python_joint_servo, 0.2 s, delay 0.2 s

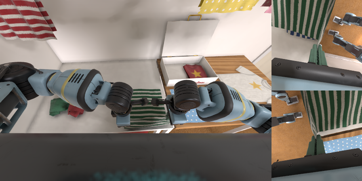R joints 68 41 -68 133 62 -104 -11, 324 -154 257, 3 0 -100, 100 6 3, 2. L joints 95 23 -97 125 71 -87 17, 316 47 259, 4 0 -100, -100 -7 -4, 2. Torso joints 469. Base. Head 0 55. Camera 145 0 736, 57 0 -82, 0 -100 0
right.servo_j([1.188, 0.716, -1.192, 2.322, 1.073, -1.817, -0.194])
right.gripper.move(0.002)
left.servo_j([1.660, 0.396, -1.691, 2.175, 1.237, -1.527, 0.296])
left.gripper.move(0.002)
torso.move(0.469)
base.move(0.000, 0.000, 0.000)
head.move(0.000, 0.959)

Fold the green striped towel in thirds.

right.servo_j([1.215, 0.719, -1.204, 2.326, 1.077, -1.810, -0.187])
right.gripper.move(0.000)
left.servo_j([1.673, 0.395, -1.688, 2.175, 1.235, -1.535, 0.297])
left.gripper.move(0.000)
head.move(0.000, 0.957)
